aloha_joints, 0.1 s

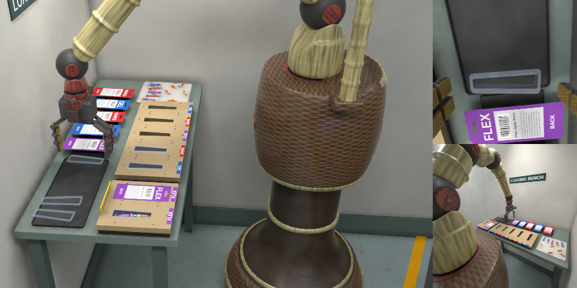R joints -15 46 29 63 0 42 -69, 705 184 42, -1 0 -100, 99 -11 -1, 132. Torso joints 237. Camera 339 1397 871, -1 -84 -54, -100 -1 3
[-0.265, 0.805, 0.511, 1.095, -0.001, 0.731, -1.196, 1.00, 0.237]

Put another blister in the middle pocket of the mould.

[-0.265, 0.809, 0.512, 1.094, -0.001, 0.726, -1.196, 1.00, 0.237]
